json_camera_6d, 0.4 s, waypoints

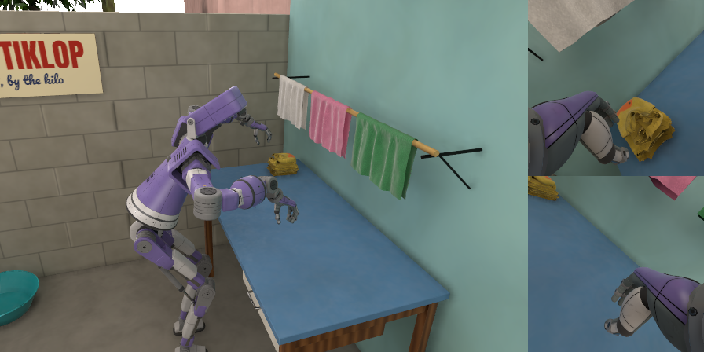R 86 186 1671, -3 91 41, 85 -19 49, 34, tips 15 23 125, 21 71 126, 4 72 126, -13 72 122. L -3 -214 2433, 18 89 42, -98 19 4, 48, tips 15 -15 124, 21 -78 125, 4 -78 125, -13 -78 121. Base. Camera 1804, 3 -91 -42
{"right": {"position": [0.086, 0.186, 1.671], "rotation": [-0.527, -0.363, 0.768, 0.849, -0.194, 0.491], "gripper": 0.034, "thumb": [0.015, 0.023, 0.125], "index": [0.021, 0.071, 0.126], "middle": [0.004, 0.072, 0.126], "ring": [-0.013, 0.072, 0.122]}, "left": {"position": [-0.003, -0.214, 2.433], "rotation": [0.044, 0.417, -0.908, -0.982, 0.185, 0.038], "gripper": 0.048, "thumb": [0.015, -0.015, 0.124], "index": [0.021, -0.078, 0.125], "middle": [0.004, -0.078, 0.125], "ring": [-0.013, -0.078, 0.121]}, "base": [0.000, 0.000, 0.000]}

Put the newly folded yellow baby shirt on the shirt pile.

{"right": {"position": [0.086, 0.186, 1.671], "rotation": [-0.527, -0.363, 0.768, 0.849, -0.194, 0.491], "gripper": 0.034, "thumb": [0.015, 0.023, 0.125], "index": [0.021, 0.071, 0.126], "middle": [0.004, 0.072, 0.126], "ring": [-0.013, 0.072, 0.122]}, "left": {"position": [-0.004, -0.209, 2.430], "rotation": [0.053, 0.417, -0.907, -0.973, 0.225, 0.047], "gripper": 0.035, "thumb": [0.015, -0.022, 0.124], "index": [0.021, -0.071, 0.125], "middle": [0.004, -0.072, 0.125], "ring": [-0.013, -0.072, 0.121]}, "base": [0.000, 0.000, 0.000]}
